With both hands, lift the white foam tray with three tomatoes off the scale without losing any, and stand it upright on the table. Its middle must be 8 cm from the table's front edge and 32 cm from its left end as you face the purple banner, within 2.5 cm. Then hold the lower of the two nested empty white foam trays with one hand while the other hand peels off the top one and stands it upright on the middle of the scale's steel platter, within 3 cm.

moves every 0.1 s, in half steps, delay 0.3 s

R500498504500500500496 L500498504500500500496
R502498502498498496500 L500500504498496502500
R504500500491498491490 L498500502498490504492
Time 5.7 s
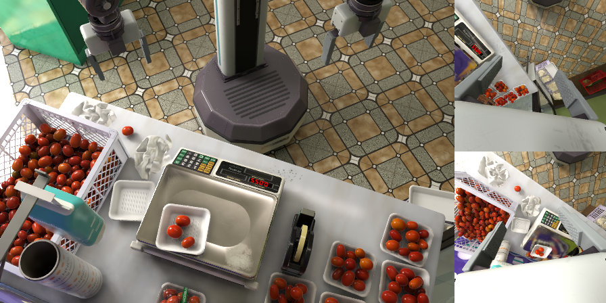C564 R435704405500600500591500541104e431625468 L565698410500600500591500541104e572626483

R506506497484496486500 L496502500497482506500
R505514493480492480491 L492502497497472510491
R507524487475490475500 L487506491496462515500
R508536481469488471489 L482512484496454517489
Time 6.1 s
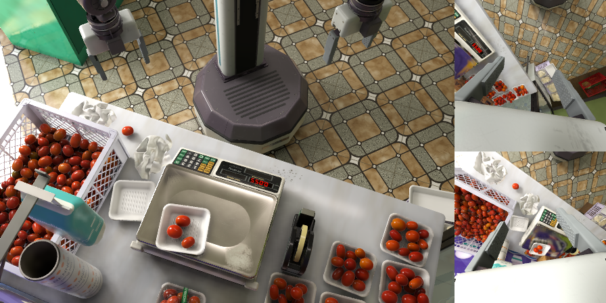C564 R436704404504600496591498542094e428627470 L565698410498600499589502546094e573626484

R509544475462488470500 L476520481496448519500
R511550471461488472488 L471522475497442523488
R514554466459490474500 L467524474499436526500
R518556462457490477489e446610538 L466526470501430528489
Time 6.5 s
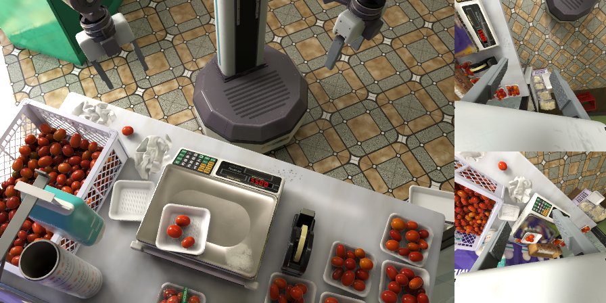C564 R437710401524594477586491551078e411640478 L561700407488599495571512570079e580628482

R520554460456492483500 L462530466505428530500
R516552460458494489490 L462532464505428530490
R515550458461496494500 L460534464508428531500
R515548456464500498490 L460532464510428533490
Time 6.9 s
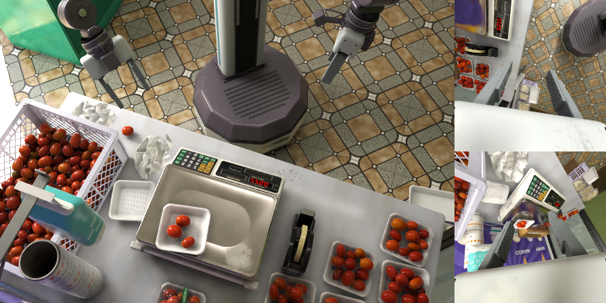C564 R440723392543577453580492560063e395666487 L554706400474596486527521594063e590634477

R515546456466502504500 L459534462512428533500
R517542456469502510490 L459534460512428533490
R517538454472502515500 L457536461512430535500
R519534452476504521490 L459536462514430537491
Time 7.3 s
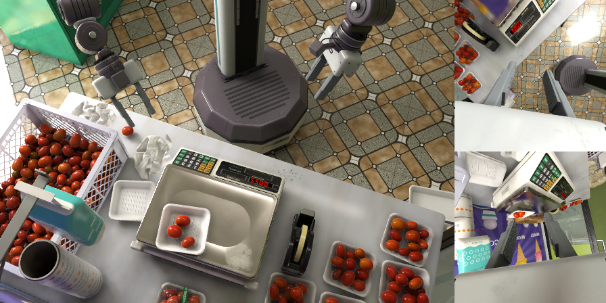C564 R444734383547560435578506562048e392678489 L545714392463590476470514595048e597645470

R523530451481504526500 L461536462514430539500
R525528451485504530490 L461536460514430539490
R524524449488504536500 L461538460514432539500
R526522449490504539493 L461538460515434541492
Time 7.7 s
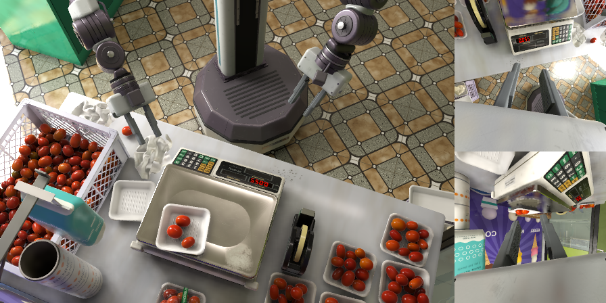C564 R448742372539552424577528558034e392684481 L536722383457583464426491567035e600658464

R530516448495504545500 L461540460513434541500
R532512446499502548500 L463540460513434543500
R534506444504502554500 L463540460511436545500
R532504444507502560500 L465542458511436545500
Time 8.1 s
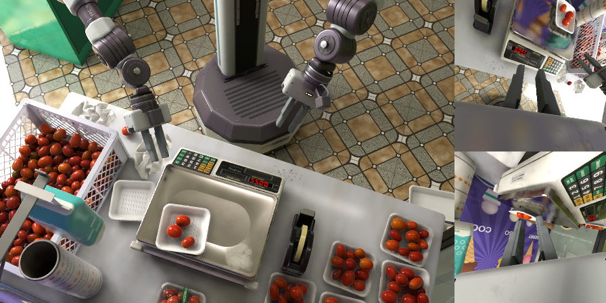C564 R454748360523554419567551554022e395690466 L527730373456575451410461521022e599672458

R530500446511500561500 L467542459509440543500
R527498451513500559500e610512385 L472540463507446542500
R522496459512500555500 L476536468504454538500
R516498468511498547500 L481530474501464530500
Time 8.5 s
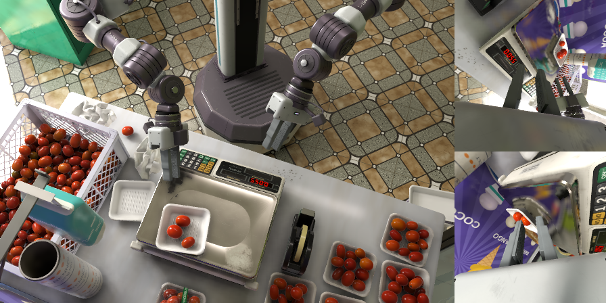C564 R461750348499561421542572556022e408700443 L519740364460566437428434476022e593687453

R507506477510500533500e567496452 L486526479500476520500
R500512482506502515500e537494476 L488524485
R499508488e515498490 L491516491500496502500
Re508498497
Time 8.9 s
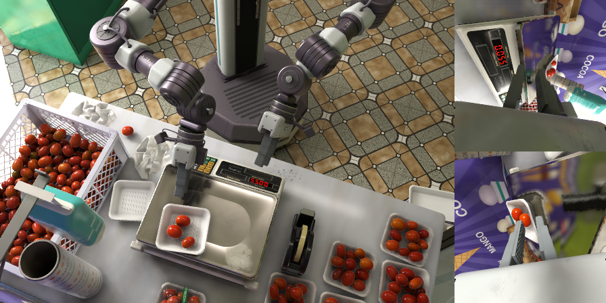C564 R465751339478564426513577563022e428701424 L515748357465559428457421456022e586701452

hold
R502496504
R502498504500500502500
hold
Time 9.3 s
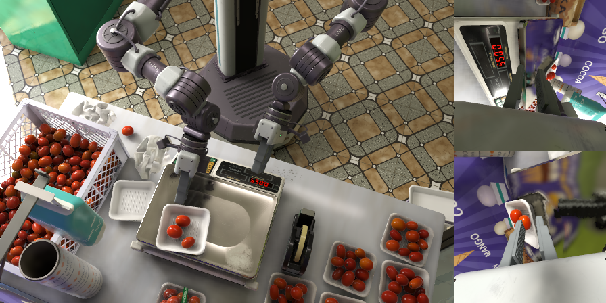C564 R465753336474564428511576564022e433700421 L513751354466559427461420454022e582704452

L500498504
L501498506
L501496508
hold
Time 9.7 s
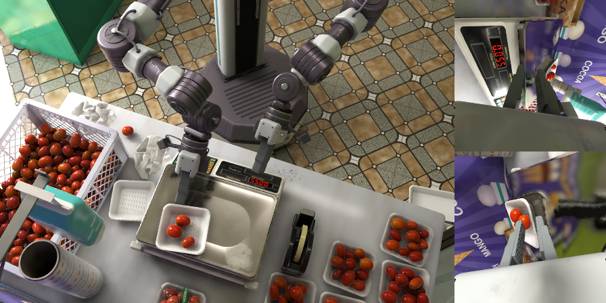C564 R465753336474564428510576564022e434700420 L513751354466559427461420454022e582704452

hold
R500498502 L502498502
R502506496
R501512490500498500495
R499516488
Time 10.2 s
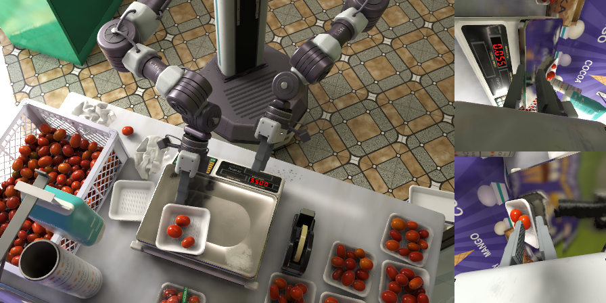C564 R465752336474564428510576564022e434700420 L513751355466559427461420454022e582704452

R497514488500500500491
R497510490
R499506494
R500504498
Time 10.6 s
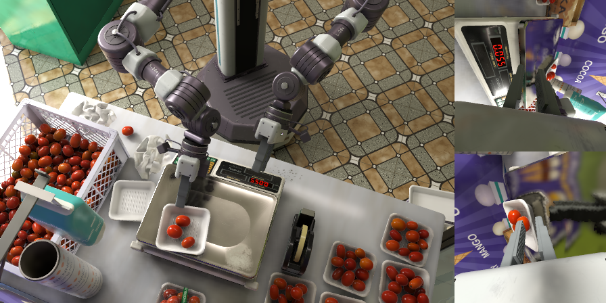C564 R465755334475564428509576564017e434701420 L513751355466559427461420454022e582704452

hold
R500498502
hold
hold
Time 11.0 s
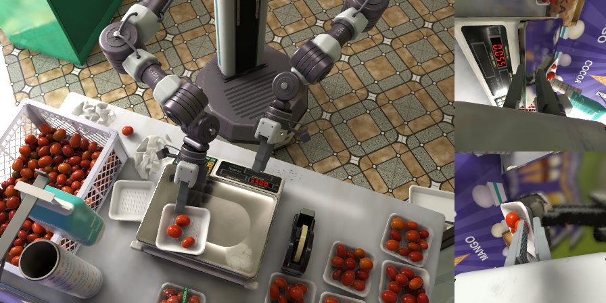C564 R464758332474564428510576564013e434702420 L513751355466559427461420454022e582704452

R500498502500500500495
hold
hold
hold
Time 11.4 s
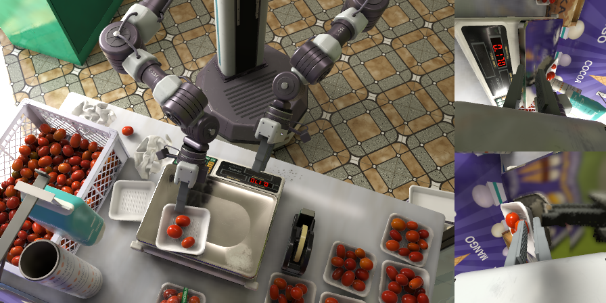C564 R464758331474564428510576564013e434702420 L513751355466559427461420454022e582704452

R502498504
hold
hold
R504496504500494500500
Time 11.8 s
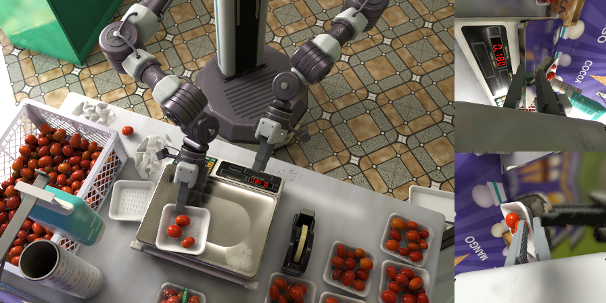C564 R464758331474564428510576564012e434702420 L513751355466559427461420454022e582704452

R509496505500488500500
R513498507498484500500
R517498508498480500500
R527498511500476500500
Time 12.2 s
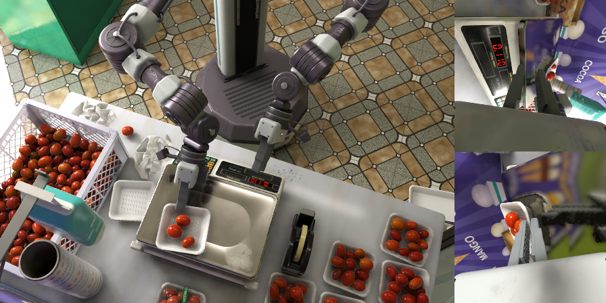C564 R464758331476564428509576565006e433702421 L513751355466559427461420454022e582704452

R536496512500470500500
R544496515500466500500
R546496519500464500500
R551498522500462500500 L500498504
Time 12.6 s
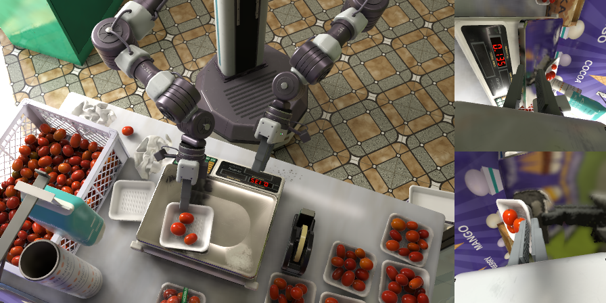C564 R468758332486564425500576565007e428702424 L513751355466559427461420454022e582704452

R551498522500462500500
R553498522500462500500
R553498522500462498500
R553500524500462500500
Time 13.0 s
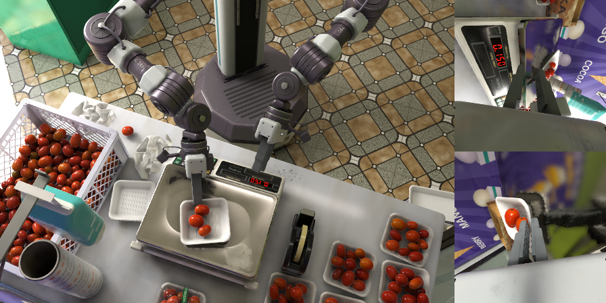C564 R477757336506564423483576563007e423702428 L513751355466559427461420454022e582704452

R551500524500462500500
R551498524500462500500
R547498523500464500500
R539498522500466500500
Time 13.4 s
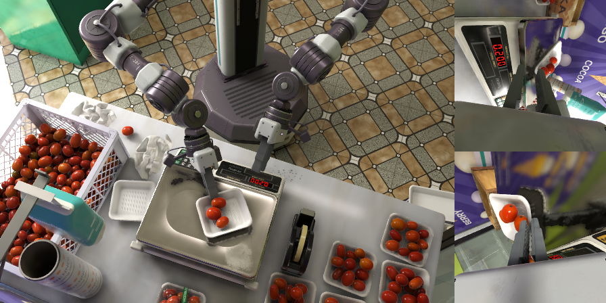C564 R488758340526564428466576555007e420703430 L513751355466559427461420454022e582704452

R532498518502470500500e506498495
R524500515502476500500e507494493
R519500512500480500500
R513500509500486500500
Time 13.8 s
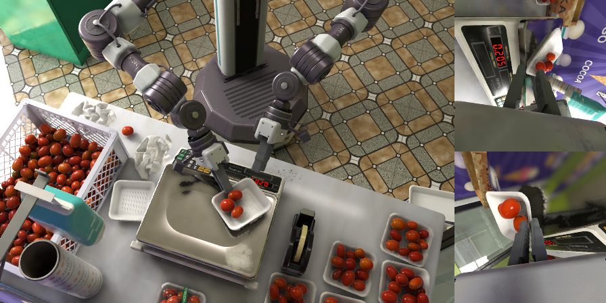C564 R498758344544564437453576545007e420703431 L513751355466559427461420454022e582704452

R507500505502492502506
R502504504510500513500
R500506502517510524500
R500510502521516528500
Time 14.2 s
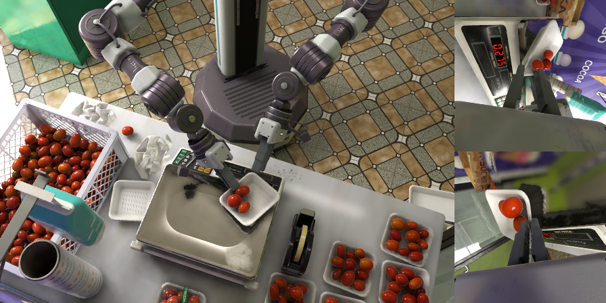C564 R502758346553564445447576538007e420702430 L513751355466559427461420454022e582704452

R498510502521516528500
R496508502514510521500
hold
hold
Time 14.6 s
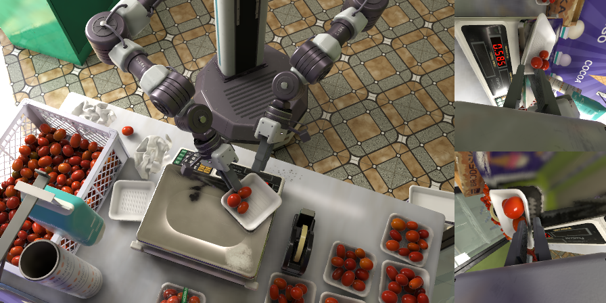C564 R502758346542576450440565547013e427699424 L513751355466559426461420454022e582704452

R496500502500502500500
hold
R500500502502504500500 L504500502498502500500
R508502503506510495500 L511510491498512498500
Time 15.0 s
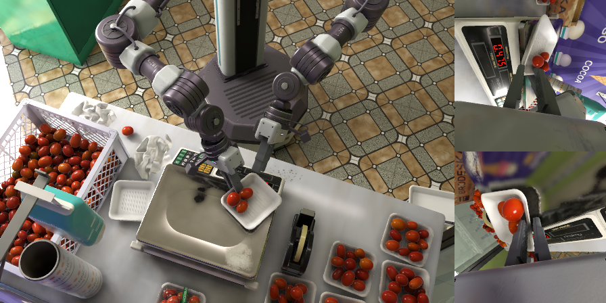C564 R502759346533582453437556554012e433697421 L513751355466559427461420454022e582704452

R519502504511514491500 L518522482500520496495
R517502504509510493500 L514522480500514496500
L500516486500506498491
R502500502500502498500 L493510493
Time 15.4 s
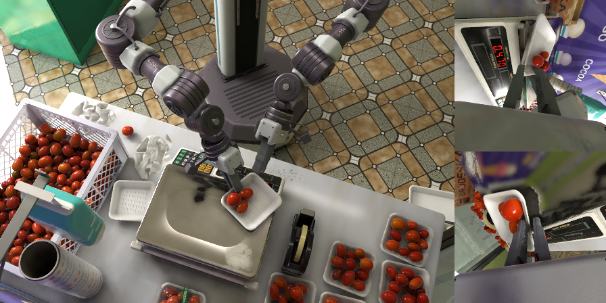C564 R502759347533582454440556557012e434697420 L514752354464559427459420456022e583705452

L495506494
L498504498
L500500500
R502500502
